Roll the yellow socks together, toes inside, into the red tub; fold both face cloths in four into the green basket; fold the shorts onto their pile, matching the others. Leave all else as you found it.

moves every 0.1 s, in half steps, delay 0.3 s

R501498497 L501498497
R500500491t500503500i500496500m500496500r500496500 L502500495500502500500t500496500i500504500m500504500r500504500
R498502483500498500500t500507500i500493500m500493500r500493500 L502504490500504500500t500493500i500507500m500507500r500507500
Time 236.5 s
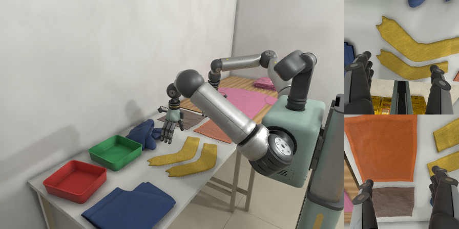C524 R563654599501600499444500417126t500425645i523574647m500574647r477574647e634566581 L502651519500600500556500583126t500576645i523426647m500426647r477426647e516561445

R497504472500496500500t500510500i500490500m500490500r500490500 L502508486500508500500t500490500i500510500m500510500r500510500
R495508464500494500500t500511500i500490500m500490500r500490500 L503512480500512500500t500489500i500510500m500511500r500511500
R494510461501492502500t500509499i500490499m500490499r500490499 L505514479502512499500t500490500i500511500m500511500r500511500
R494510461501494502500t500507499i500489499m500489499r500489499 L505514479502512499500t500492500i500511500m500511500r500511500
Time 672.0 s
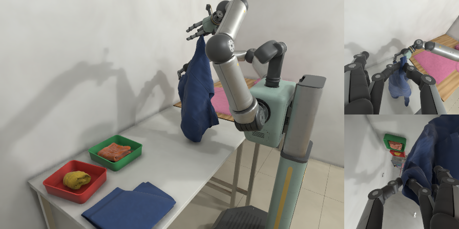C524 R514604621446543427584525453000t500494644i523577645m500507649r477578645e635574654 L542534582470551580593500536000t500510646i523422645m500492648r477414642e543533463

R500468536506506499500 L545512513
R499468534506506499500 L545512513e520488517
R501466533506506499500 L546514515
R503464532506506499500 L546514515500500500500
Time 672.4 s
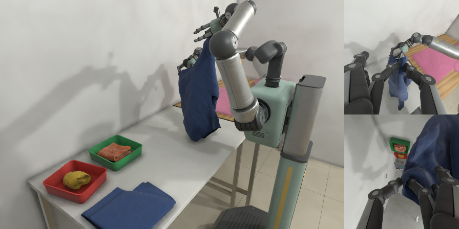C524 R513599628444546431583527451000t500494644i523577645m500507649r477578645e635571653 L550536585469551580593500537000t500510646i523422645m500492648r477414642e546531466

R503464532506506499500 L545516518
R503462532506506499500 L543516519
R504462529506506499500 L541516519
R505462527507506501500 L540516518500500500500
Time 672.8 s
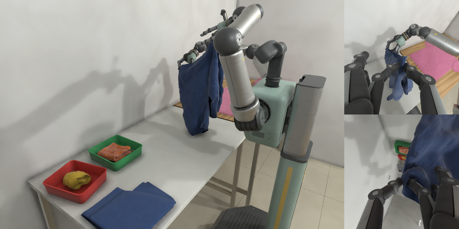C524 R513591638441550436581528448000t500495644i523577645m500507649r477578645e634566650 L561540590469551580593500537000t500510646i523422645m500492648r477414642e552528471

R507462528507506501500 L539518519
R508462525506506499500 L537518519e514496537
R508462525506506499500 L538518521499500498500e508498547
R508462525506506499500 L536518522e511498544
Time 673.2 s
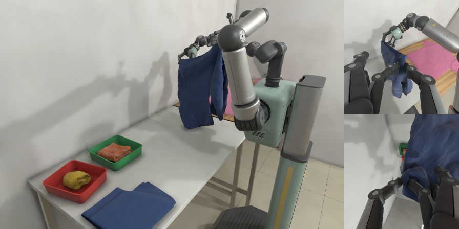C524 R514585645439553441579530446000t500495644i523577645m500507649r477578645e634563648 L569544595469552580593500537000t500510646i523422645m500492648r477414642e555527476

R510462524506506499500 L534520523500500500500e516498537
R513464521505506497500 L532518520
R512462519506506499500 L530518519
R511466517504506500500 L528520520500500500500
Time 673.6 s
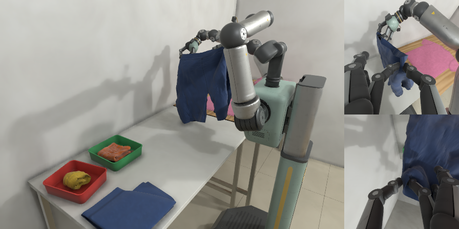C524 R516576652437556446576533444000t500495644i523577645m500507649r477578645e633558644 L578549601469553579593500537000t500510646i523422645m500492648r477414642e559526486

R511468517504506500500 L527520522
R514470518504504500500 L527518522
R513468516504504500500 L526518520500500500500
R513470513504504498500 L523518520
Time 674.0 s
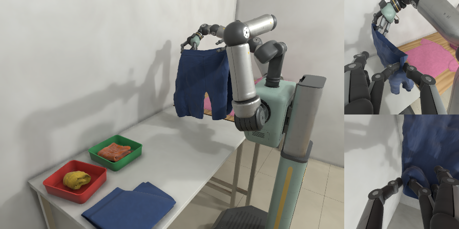C524 R518569657435558451574534442000t500495644i523577645m500507649r477578645e632555642 L584553606468552579593500537000t500509646i523422645m500492648r477414642e563525490

R513472512504504498500 L520516517
R513476512504504500500 L520516517
R513490513504504500500 L517514516500498500500
R516504514504504498500 L517514516
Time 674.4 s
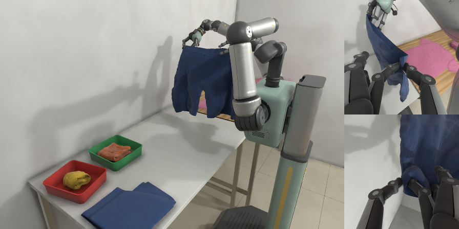C524 R521563661434560454573536441000t500495644i523577645m500507649r477578645e631553639 L589557612468553579593500538000t500509646i523422645m500492648r477414642e567525497

R516510514504504498500 L517514516
R513510512 L515512512
R505506506 L508506503
R502500499500502500500
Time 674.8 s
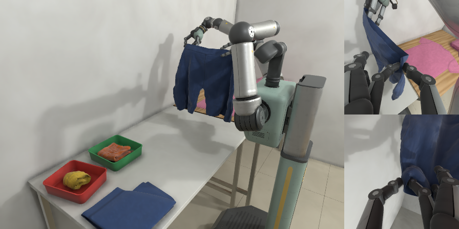C524 R523562665433561458571537440000t500495644i523577645m500507649r477578645e632551638 L593561616467553578592500539000t500509646i523422645m500492648r477414642e571526502

hold
hold
R500498496
hold
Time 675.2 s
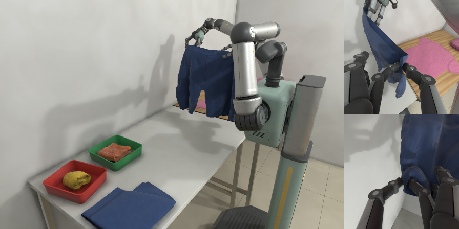C524 R525563667433562459571537440000t500495644i523577645m500507649r477578644e634551639 L594563619467553578592500539000t500509646i523422645m500492648r477414642e572527504

hold
hold
hold
hold
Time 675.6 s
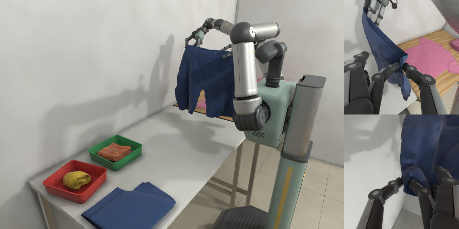C524 R525563667433562460571537440000t500495644i523577645m500507649r477579644e634551639 L594563618467553578592500538000t500509646i523422645m500492648r477414642e572527504

hold
hold
hold
hold
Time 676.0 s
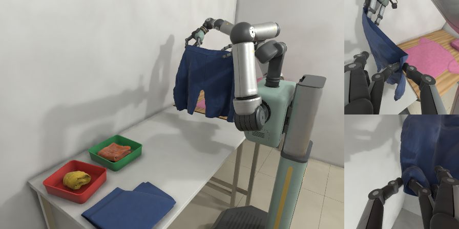C524 R525563667433562460571537440000t500495644i523577645m500507649r477579644e634551639 L594563618467553578592500538000t500509646i523422645m500492648r477414642e572527504

hold
hold
hold
hold
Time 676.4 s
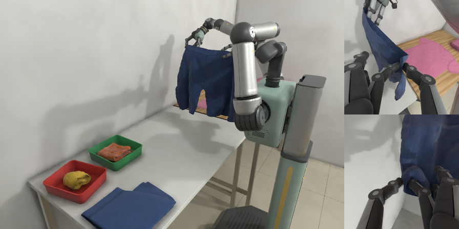C524 R525563667433562460571537440000t500495644i523577645m500507649r477579644e634551639 L594563618467553578592500538000t500509646i523422645m500492648r477414642e572527504

hold
hold
hold
hold
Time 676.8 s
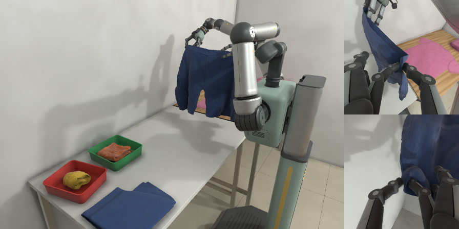C524 R525563667433562460571537440000t500495644i523577645m500507649r477579644e634551639 L594563618467553578592500538000t500509646i523422645m500492648r477414642e572527504

hold
hold
hold
hold
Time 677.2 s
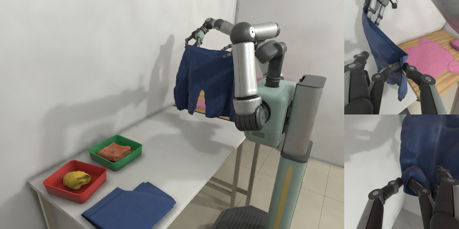C524 R525563667433562460571537440000t500495644i523577645m500507649r477579644e634551639 L594563618467553578592500538000t500509646i523422645m500492648r477414642e572527504

hold
hold
hold
hold
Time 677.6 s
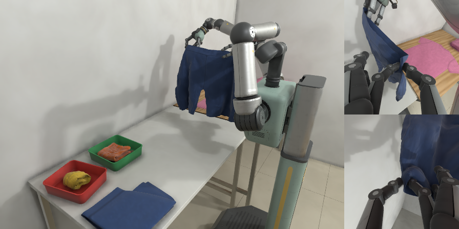C524 R525563667433562460571537440000t500495644i523577645m500507649r477579644e634551639 L594563618467553578592500538000t500509646i523422645m500492648r477414642e572527504

hold
hold
hold
hold
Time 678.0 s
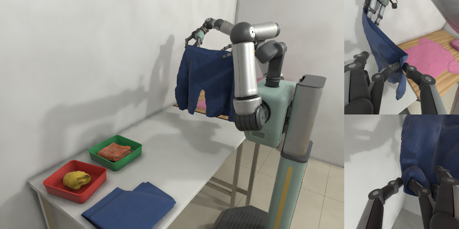C524 R525563667433562460571537440000t500495644i523577645m500507649r477579644e634551639 L594563618467553578592500538000t500509646i523422645m500492648r477414642e572527504

hold
hold
hold
hold
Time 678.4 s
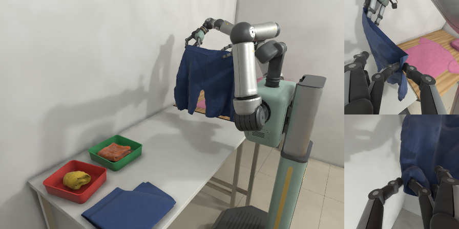C524 R525563667433562460571537440000t500495644i523577645m500507649r477579644e634551639 L594563618467553578592500538000t500509646i523422645m500492648r477414642e572527504

hold
hold
hold
hold
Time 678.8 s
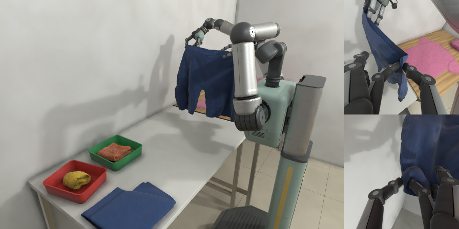C524 R525563667433562460571537440000t500495644i523577645m500507649r477579644e634551639 L594563618467553578592500538000t500509646i523422645m500492648r477414642e572527504

hold
hold
hold
hold
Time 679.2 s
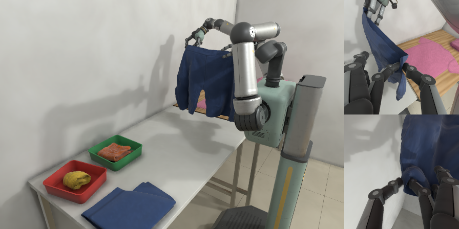C524 R525563667433562460571537440000t500495644i523577645m500507649r477579644e634551639 L594563618467553578592500538000t500509646i523422645m500492648r477414642e572527504

hold
hold
hold
hold
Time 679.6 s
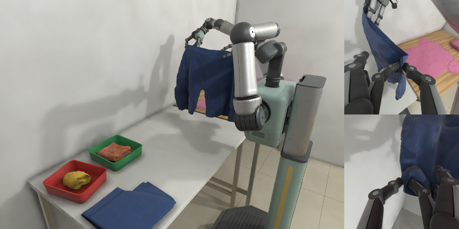C524 R525563667433562460571537440000t500495644i523577645m500507649r477579644e634551639 L594563618467553578592500538000t500509646i523422645m500492648r477414642e572527504

hold
hold
hold
hold
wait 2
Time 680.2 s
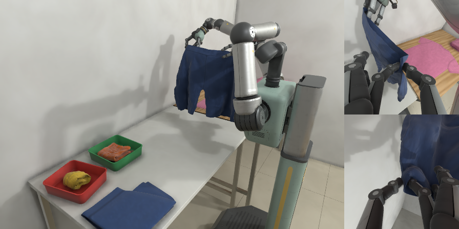C524 R525563667433562460571537440000t500495644i523577645m500507649r477579644e634551639 L594563618467553578592500538000t500509646i523422645m500492648r477414642e572527504

hold
hold
hold
hold
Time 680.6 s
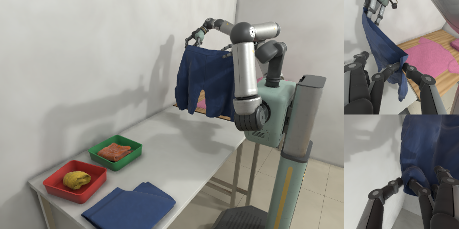C524 R525563667433562460571537440000t500495644i523577645m500507649r477579644e634551639 L594563618467553578592500538000t500509646i523422645m500492648r477414642e572527504

hold
hold
hold
hold
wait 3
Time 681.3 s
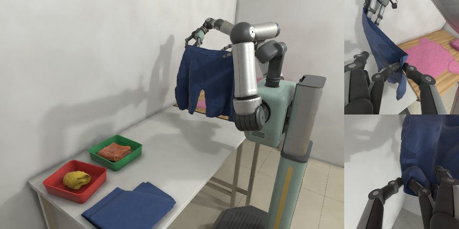C524 R525563667433562460571537440000t500495644i523577645m500507649r477579644e634551639 L594563618467553578592500538000t500509646i523422645m500492648r477414642e572527504

hold
hold
hold
hold
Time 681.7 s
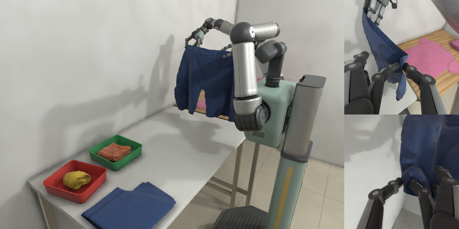C524 R525563667433562460571537440000t500495644i523577645m500507649r477579644e634551639 L594563618467553578592500538000t500509646i523422645m500492648r477414642e572527504

hold
hold
hold
hold
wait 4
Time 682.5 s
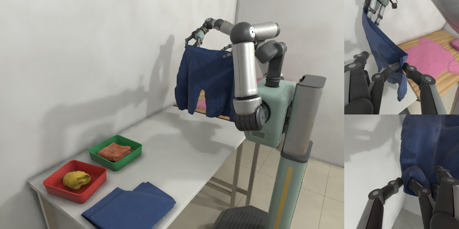C524 R525563667433562460571537440000t500495644i523577645m500507649r477579644e634551639 L594563618467553578592500538000t500509646i523422645m500492648r477414642e572527504

hold
hold
hold
hold
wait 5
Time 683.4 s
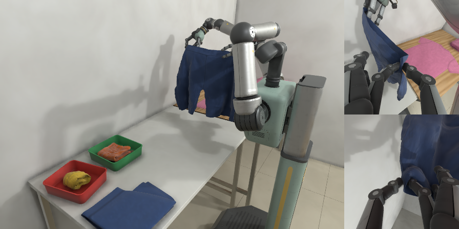C524 R525563667433562460571537440000t500495644i523577645m500507649r477579644e634551639 L594563618467553578592500538000t500509646i523422645m500492648r477414642e572527504

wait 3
R497510495502500499500 L499510494496502493500
R495522494501502497500 L497522490493504486500
R491528491501502497500 L494528488491504482500
R491530491501502497500 L494530488489504483500
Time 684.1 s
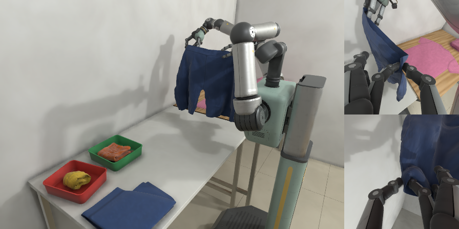C524 R525564667433562460571538440000t500495644i523577645m500507649r477579644e634551639 L594563618468553578592500538000t500509646i523422645m500492648r477414642e571527504

R491532491503502496500 L495532487489504483500
R489532488503502496500 L495532485488504481500
R485530479501502497500 L491532478490504485500t500473484
R482530473500502496500e488510506 L486528471490502489500
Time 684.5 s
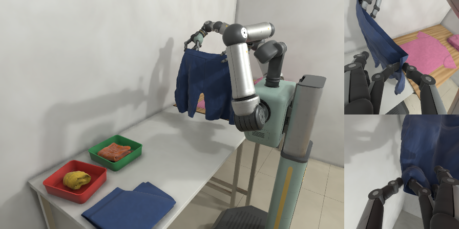C524 R523571666434564461571536440000t500495644i523577645m500507649r477579644e635552640 L593570617477562575593491536000t500509646i523422645m500492648r477414642e562529505

R480530470500502496500e483512506 L486530467490500489500
R479532468500502496500e486512507 L483532466490498489500
R477532469500504496500e486512507 L483534466488500490500
R477534467500504496500 L483534466487500488500
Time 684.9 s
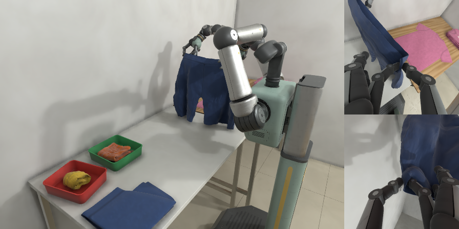C524 R521577663435566461572535440000t500495644i523577645m500507649r477580644e635553640 L590577614484569571592485535000t500509646i523422645m500492649r477414642e555531505

R477536467500502496500 L482536464487500488500
R473538464500502496500 L480538461487500488500
R473538464500504496500 L478538462487498488500
R473536464500504496500 L478540462487498488500
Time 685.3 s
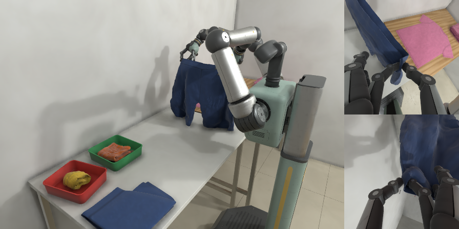C524 R515586655437568462572533439000t500495644i523577645m500508649r477580644e632555642 L585586606490576564590480538000t500509646i523422645m500492649r477414642e544535502

R475538463500504496500 L480542461487498488500
R472540463500502496500 L479542459488494486500
R469542462500502496500 L478542457488488486500
R469542462500504496500 L477544458489484488500e472518485
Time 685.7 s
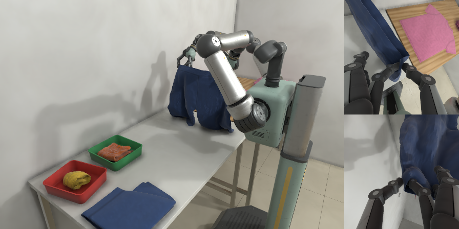C524 R510595648440570463573530439000t500495644i523577645m500508649r477581643e629557643 L580595599495582558588476541000t500509646i523422645m500492649r477414642e534540500

R471542461 L478546457489482488500
R471540461499504498500 L481544458489480488500
R469542462500504496500 L478544457489480488500
R468542463500504496500 L476546456488480486500
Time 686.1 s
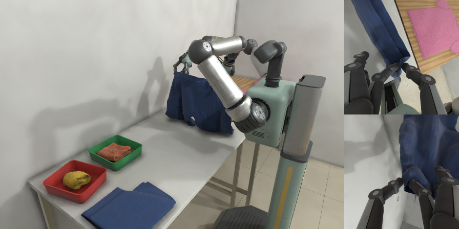C524 R505604641442572463574528439000t500495644i523577645m500508649r477581643e626559643 L574603592498585552582472550000t500509646i523422645m500492649r477414642e529543497

R467544461500504496500 L476548456488480486500
R468544460498504496500r500496502 L477548455488480486500
R469544462498504496500 L479548454491480487500
R468544463500504496500 L480548456490478485500
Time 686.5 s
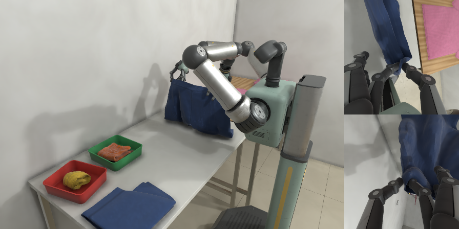C524 R499614632444574463574526438000t500496643i523577645m500508649r477581643e620562642 L569613584499589546571469563000t500509646i523422645m500492649r477414642e522548493

R468544463 L477548455488478486500
R467544461498504496500 L477550454488478486500
R466542463498504496500 L477550455488480486500e476532474
R466542463498506496500 L478548457488480486500
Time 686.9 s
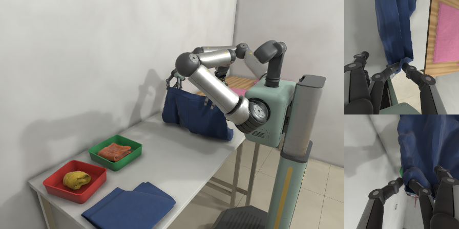C524 R493625623446576463575524438000t500496643i523577645m500508649r477582643e612565641 L562623575501592540557467575000t500509646i523422645m500492649r477414642e515555489

R468542463 L479548454487478488500
R467540465499504498500 L481548454487476491500
R468540467498504496500e455520473 L483546457487476491500
R468540467498506496500 L481546458487476491500
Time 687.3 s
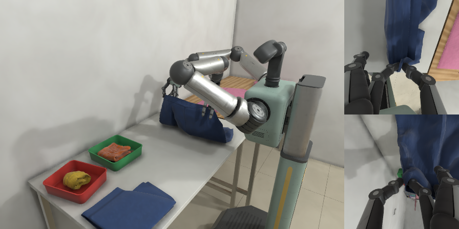C524 R487635614448577463576521438000t500496643i523577645m500508649r477582643e604570638 L556634567504594533541468585000t500509646i523422645m500492649r477414642e510562483

R468538467499506498500 L480546456487476493500
R466538468499506498500 L482546455487476493500
R467538470499506498500 L483546457487476493500
R468538472499506498500 L484546459487476493500e493514477
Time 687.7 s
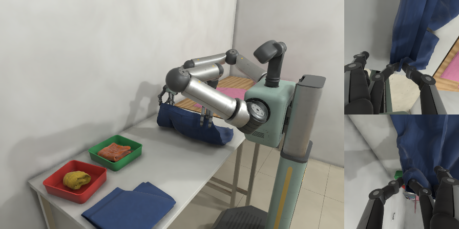C524 R481646606451578463576519438000t500496643i523577645m500509649r477582643e595574634 L550644558504596526523474594000t500509646i523422645m500492649r477414642e506568479

R468536472498506496500 L485546458487478491500e500504473
R468534472 L485542458488478490500e498512474
R469532473497506499500 L485540461489478492500
R469532475497508499500 L486542460487478493500
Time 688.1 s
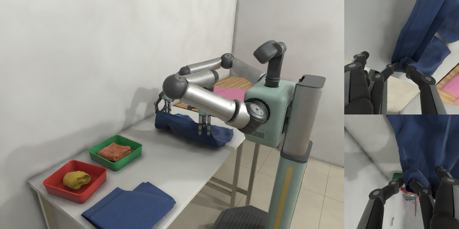C524 R476655597452579463577517438000t500497643i523577645m500509649r477583642e587579629 L544654550503598520505480598000t500509646i523422645m500492649r477414642e504573474

R470532477 L487542462487480493500
R470528477497506499500 L487538462489482496500
R470524477497506499500 L490536462490482498500
R471522479497506499500 L490534462491482500500e500508487
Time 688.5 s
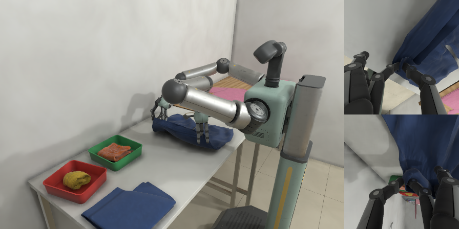C524 R470665589454580462577515438000t500497643i523577645m500509649r477583642e579587621 L538664542505599513486488598000t500509646i523422645m500492649r477414642e502578467

R472520480496508500500 L490532462491484500500e505494488
R473520482 L491530464491486500500e502500490
R474518484496506502500 L494530467491486500500
R475516486496506500500 L493530468491486500500
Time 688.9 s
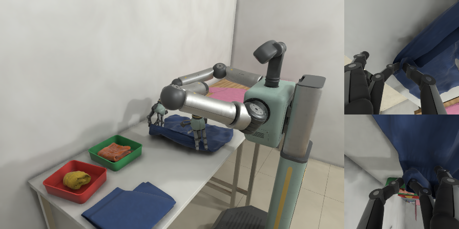C524 R465672582455580461578513438000t500497643i523577645m500509649r477583642e574592616 L533670536504600509475492597000t500509646i523422645m500492649r477414642e502580465

R476514488 L494528470491486500500
R476514488 L495526469493488499500
R479512490 L498522470493490499500
R481508494496506500500 L500520473493490499500
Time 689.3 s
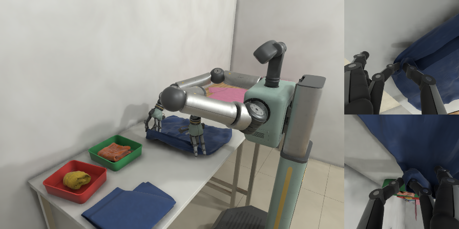C524 R461678576455579459577512438000t500497643i523577645m500509649r477583642e570600609 L529677529500600504464496593000t500509646i523422645m500493648r477414642e502582462

R487502500 L504514482
R491496509498508501500
hold
hold
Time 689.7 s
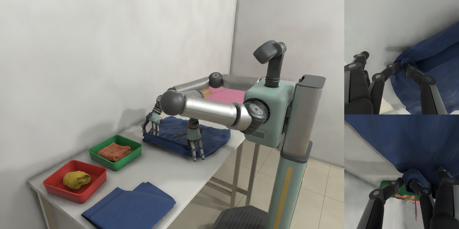C524 R458682571455579458578511438000t500497643i523577645m500509649r477583642e567604604 L526681525499600502458498591000t500510646i523422645m500493648r477414642e501584460

R495490512
hold
hold
R493492508 L510504488
